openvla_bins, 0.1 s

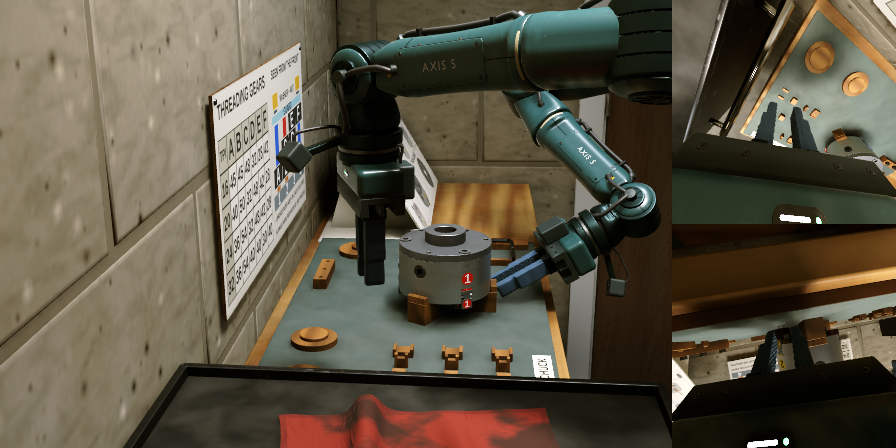R 238 84 1306, -86 49 13, 3 31 -95, 21. L 37 48 982, 3 96 29, -20 -28 94, 21. Base. Camera 505, -3 -95 -30

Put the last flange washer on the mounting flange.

128 128 128 128 128 128 49 128 128 128 128 128 128 48 128 128 128
